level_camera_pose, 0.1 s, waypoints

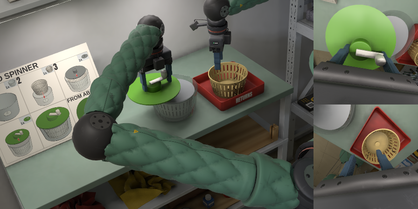R 117 938 1483, 0 100 -1, 21 1 98, 57. L -104 939 1383, -1 100 0, 88 1 47, 84. Camera 1963, -7 60 80, 99 11 0
R529735621500600499521501598057 L474735596499600500588501547084

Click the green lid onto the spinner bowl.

R542733624500600500521500598057 L487735608500600500589500547074
